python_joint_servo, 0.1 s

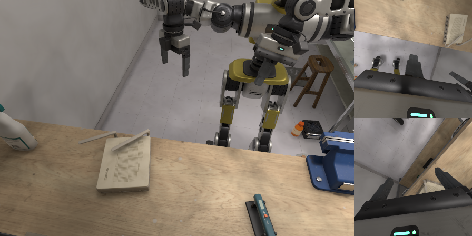R joints 42 104 -19 128 -69 97 -106, 284 -372 214, 8 2 -100, 66 75 7, 110. L joints 130 7 -101 94 -64 67 -96, 393 -96 266, 25 -26 -93, -5 -97 25, 0. Torso joints 441. Camera 936 -241 675, -66 -13 -74, -17 98 -2
right.servo_j([0.733, 1.809, -0.330, 2.226, -1.198, 1.698, -1.844])
right.gripper.move(0.110)
left.servo_j([2.266, 0.120, -1.762, 1.643, -1.109, 1.161, -1.683])
left.gripper.move(0.000)
torso.move(0.441)

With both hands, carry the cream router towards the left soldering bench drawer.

right.servo_j([0.752, 1.894, -0.505, 2.205, -1.244, 1.537, -1.732])
left.servo_j([2.250, 0.111, -1.842, 1.711, -1.246, 0.970, -1.600])
